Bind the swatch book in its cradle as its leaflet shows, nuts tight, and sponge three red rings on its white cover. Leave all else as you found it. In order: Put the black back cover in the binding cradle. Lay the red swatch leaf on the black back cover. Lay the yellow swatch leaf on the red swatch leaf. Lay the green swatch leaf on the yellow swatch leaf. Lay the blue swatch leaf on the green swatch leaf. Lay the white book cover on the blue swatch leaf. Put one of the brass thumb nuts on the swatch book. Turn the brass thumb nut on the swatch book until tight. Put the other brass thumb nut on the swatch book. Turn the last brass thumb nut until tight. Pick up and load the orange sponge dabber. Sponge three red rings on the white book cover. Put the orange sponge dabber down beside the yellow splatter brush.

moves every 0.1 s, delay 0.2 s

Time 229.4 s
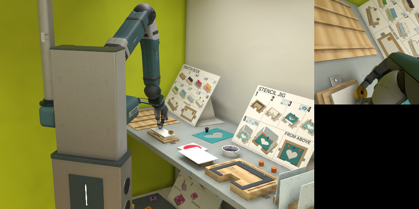C516 R505660719500600501549500587009t511528624i516561625m506545570e486521675

Rt502496500i500505500
Rt497497500i504503500
Rt491501500i510499500
Rt486505500i513495500
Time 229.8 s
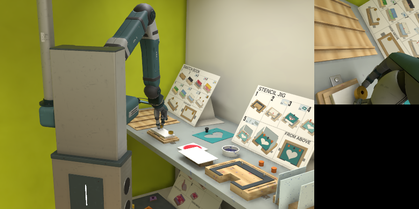C516 R505660719500600500549500587015t513524624i517566625m506545570e485521675

Rt488508500i512493500
Rt495509499i505492499
Rt503510499i497490498
Rt509512499i493488497
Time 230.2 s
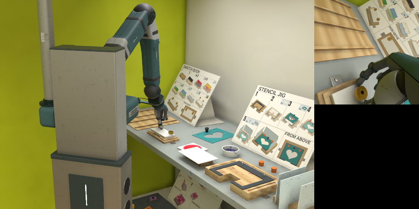C516 R505660719500600500549500587006t499531624i531560625m506545570e485521675

Rt511507500
Ri495492497
Rt510506499i495492497
Rt510507498i494492496
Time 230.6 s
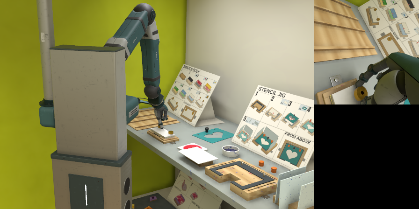C516 R505660719500600501549500587002t503534624i528557625m506545570e485521675

Rt510507498i494492496
Rt511508497i494492496
Rt511509497i494491496
Rt510510497
